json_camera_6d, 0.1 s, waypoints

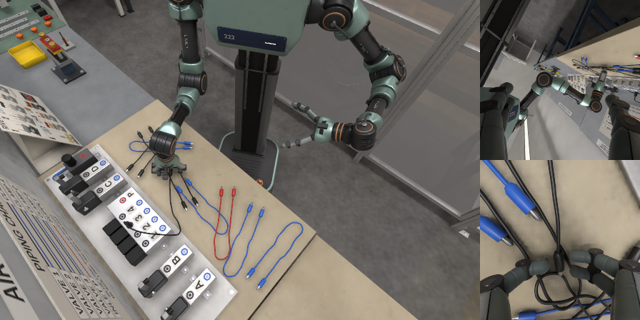R -285 51 1063, -14 45 88, -99 2 -17, 24, tips 0 -22 129, 12 20 130, -12 20 131. L 177 -121 909, -84 -20 50, -31 94 -14, 126, tips 0 75 145, 12 -74 147, -12 -74 147. Base. Camera 1780, 2 -51 -86
{"right": {"position": [-0.285, 0.051, 1.063], "rotation": [0.094, 0.892, -0.442, -0.985, 0.019, -0.170], "gripper": 0.024, "thumb": [0.000, -0.022, 0.129], "index": [0.012, 0.020, 0.130], "middle": [-0.012, 0.020, 0.131]}, "left": {"position": [0.177, -0.121, 0.909], "rotation": [0.440, 0.274, 0.855, -0.310, 0.940, -0.142], "gripper": 0.126, "thumb": [0.000, 0.075, 0.145], "index": [0.012, -0.074, 0.147], "middle": [-0.012, -0.074, 0.147]}, "base": [0.000, 0.000, 0.000]}

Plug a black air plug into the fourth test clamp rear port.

{"right": {"position": [-0.286, 0.053, 1.066], "rotation": [0.094, 0.892, -0.442, -0.985, 0.019, -0.170], "gripper": 0.025, "thumb": [0.000, -0.022, 0.129], "index": [0.012, 0.020, 0.130], "middle": [-0.012, 0.020, 0.131]}, "left": {"position": [0.177, -0.121, 0.909], "rotation": [0.440, 0.274, 0.855, -0.310, 0.940, -0.142], "gripper": 0.126, "thumb": [0.000, 0.075, 0.145], "index": [0.012, -0.074, 0.147], "middle": [-0.012, -0.074, 0.147]}, "base": [0.000, 0.001, 0.000]}
